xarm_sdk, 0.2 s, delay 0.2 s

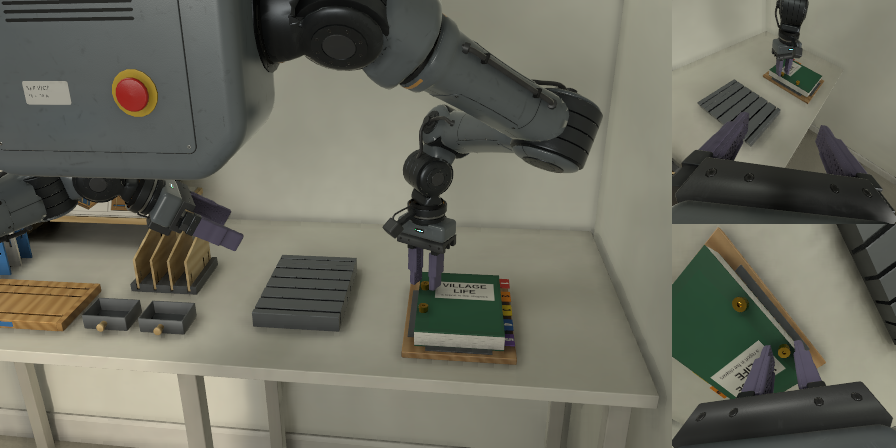R 406 -322 63, 0 0 -100, 47 88 0, 29. L 224 -16 238, 39 -73 -56, -88 -47 0, 94. Base. Camera -711 -369 673, 90 17 -41, 17 -98 -4
right.set_servo_cartesian([406.1, -321.8, 62.8, 180.0, -0.2, 152.1])
right.set_gripper_position(267)
left.set_servo_cartesian([223.6, -16.1, 237.9, -179.9, -55.8, -61.8])
left.set_gripper_position(850)
base.move(0.0, 0.0, 0.0)

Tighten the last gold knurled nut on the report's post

right.set_servo_cartesian([393.5, -327.4, 111.1, 180.0, 0.1, 163.9])
right.set_gripper_position(628)
left.set_servo_cartesian([223.7, -16.3, 237.9, -179.9, -55.8, -61.8])
base.move(0.0, -0.1, 0.0)
